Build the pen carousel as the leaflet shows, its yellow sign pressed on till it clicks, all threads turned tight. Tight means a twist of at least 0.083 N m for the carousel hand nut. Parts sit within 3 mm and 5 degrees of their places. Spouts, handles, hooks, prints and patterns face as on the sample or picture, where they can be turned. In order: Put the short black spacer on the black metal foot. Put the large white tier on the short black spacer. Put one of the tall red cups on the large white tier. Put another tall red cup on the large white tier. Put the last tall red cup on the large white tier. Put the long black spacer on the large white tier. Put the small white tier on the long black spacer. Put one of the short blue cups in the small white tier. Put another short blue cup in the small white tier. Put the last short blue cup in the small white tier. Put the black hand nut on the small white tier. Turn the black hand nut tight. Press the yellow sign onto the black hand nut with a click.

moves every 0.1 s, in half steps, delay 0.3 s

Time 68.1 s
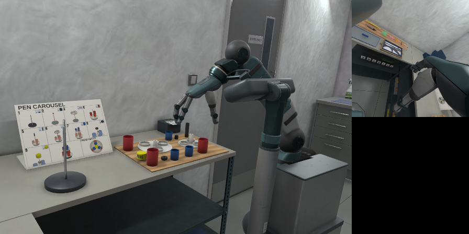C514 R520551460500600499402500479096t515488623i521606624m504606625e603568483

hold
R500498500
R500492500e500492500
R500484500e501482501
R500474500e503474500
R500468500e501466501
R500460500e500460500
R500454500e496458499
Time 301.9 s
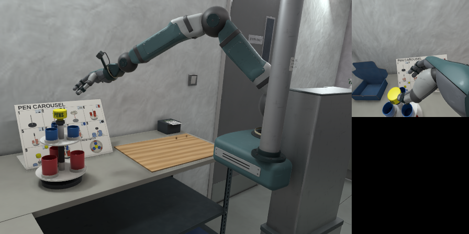C514 R408545532432565467458502591063t515508624i522586626m504585625e533475498

hold
hold
hold
hold
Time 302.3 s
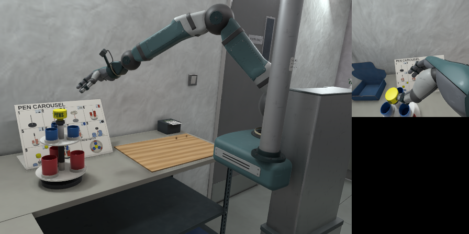C514 R410544533432565468459502591063t515508624i522586626m504585625e535474498

hold
hold
hold
hold
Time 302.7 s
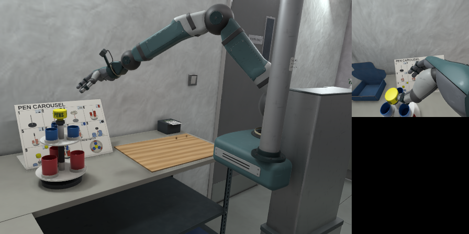C514 R410544534432565468459502591063t515508624i522586626m504585625e535474498

hold
hold
hold
hold
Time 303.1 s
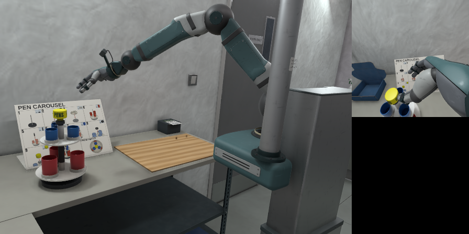C514 R410544534432565468459502591063t515508624i522586626m504585625e535474498

done
